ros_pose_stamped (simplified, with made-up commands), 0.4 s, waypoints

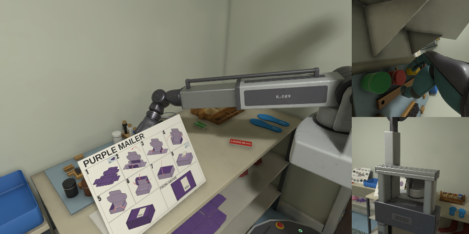R 636 452 104, 32 24 -92, -60 80 0, 54, tips 15 13 122, 24 82 123, 6 82 123, -8 31 78, -18 32 70. Base. Camera -63 892 675, 66 -60 -46, -68 -73 -2
pose: {position: {x: 0.6362, y: 0.4520, z: 0.1039}, orientation: {x: -0.312, y: 0.928, z: 0.064, w: 0.194}}
gripper: {position: 0.0541}
thumb: {thumb_x: 0.0147, thumb_y: 0.0131, thumb_z: 0.1220}
index: {index_x: 0.0239, index_y: 0.0822, index_z: 0.1231}
middle: {middle_x: 0.0061, middle_y: 0.0822, middle_z: 0.1226}
ring: {ring_x: -0.0084, ring_y: 0.0314, ring_z: 0.0782}
little: {little_x: -0.0184, little_y: 0.0320, little_z: 0.0704}
base: {forward: 0.0000, left: 0.0000, turn_left: 0.000}

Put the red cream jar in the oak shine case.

pose: {position: {x: 0.6375, y: 0.4536, z: 0.0687}, orientation: {x: -0.311, y: 0.929, z: 0.066, w: 0.189}}
gripper: {position: 0.0568}
thumb: {thumb_x: 0.0147, thumb_y: 0.0112, thumb_z: 0.1220}
index: {index_x: 0.0240, index_y: 0.0824, index_z: 0.1231}
middle: {middle_x: 0.0061, middle_y: 0.0827, middle_z: 0.1226}
ring: {ring_x: -0.0084, ring_y: 0.0313, ring_z: 0.0780}
little: {little_x: -0.0178, little_y: 0.0316, little_z: 0.0698}
base: {forward: 0.0000, left: -0.0003, turn_left: 0.000}
